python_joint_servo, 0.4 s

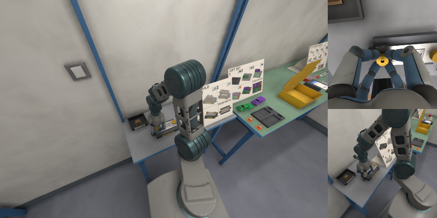R joints 8 -32 13 135 0 32 151, 476 86 64, 0 0 -100, -61 -79 0, 23, tips 0 -21 157, 21 0 157, 0 21 157, -21 0 157. Torso joints 589. Base. Camera 17 145 760, 66 -15 -74, -23 -97 0
arm.servo_j([0.144, -0.554, 0.218, 2.363, 0.000, 0.562, 2.640])
arm.gripper.move(0.023)
arm.move_thumb(0.000, -0.021, 0.157)
arm.move_index(0.021, 0.000, 0.157)
arm.move_middle(0.000, 0.021, 0.157)
arm.move_ring(-0.021, 0.000, 0.157)
torso.move(0.589)
base.move(0.000, 0.000, 0.000)

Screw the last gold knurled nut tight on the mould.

arm.servo_j([0.190, -0.623, 0.229, 2.344, 0.000, 0.569, 2.279])
arm.gripper.move(0.032)
arm.move_thumb(0.000, -0.025, 0.157)
arm.move_index(0.026, 0.000, 0.157)
arm.move_middle(0.000, 0.026, 0.157)
arm.move_ring(-0.025, 0.000, 0.157)
